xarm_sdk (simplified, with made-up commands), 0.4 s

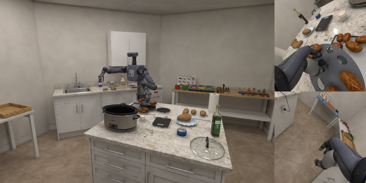R 521 -291 288, 0 -1 -100, 97 26 0, 22, tips 15 21 124, 15 73 126, 7 43 74, -10 40 66, -21 39 59. L 410 614 129, 1 0 -100, -21 -98 0, 21, tips 17 -28 124, 24 -64 125, 6 -65 125, -10 -43 56, -22 -42 51. Base. Camera 1972 1982 715, -69 -69 -22, -71 71 0
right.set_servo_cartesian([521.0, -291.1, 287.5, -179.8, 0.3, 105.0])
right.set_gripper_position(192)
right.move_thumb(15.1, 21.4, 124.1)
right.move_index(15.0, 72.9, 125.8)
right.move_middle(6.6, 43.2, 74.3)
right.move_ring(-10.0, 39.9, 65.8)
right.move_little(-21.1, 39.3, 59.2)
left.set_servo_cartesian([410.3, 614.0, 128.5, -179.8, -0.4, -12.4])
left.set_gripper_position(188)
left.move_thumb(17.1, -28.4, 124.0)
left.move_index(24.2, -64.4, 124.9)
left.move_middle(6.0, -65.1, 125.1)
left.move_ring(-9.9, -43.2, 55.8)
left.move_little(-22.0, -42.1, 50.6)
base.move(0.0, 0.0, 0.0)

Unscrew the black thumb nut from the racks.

right.set_servo_cartesian([520.3, -290.7, 288.1, -179.8, 0.3, 105.0])
right.set_gripper_position(194)
right.move_thumb(15.1, 21.5, 124.1)
right.move_index(14.9, 72.7, 125.8)
right.move_middle(6.6, 43.3, 74.5)
right.move_ring(-10.0, 39.8, 65.7)
right.move_little(-21.6, 39.2, 58.7)
left.set_servo_cartesian([408.2, 614.8, 128.9, -179.7, -0.2, -7.7])
left.set_gripper_position(244)
left.move_thumb(16.7, -24.7, 124.2)
left.move_index(24.2, -68.3, 125.0)
left.move_middle(6.1, -69.0, 125.0)
left.move_ring(-10.0, -41.9, 55.9)
left.move_little(-22.0, -41.0, 51.6)
base.move(-0.1, 0.0, 0.0)
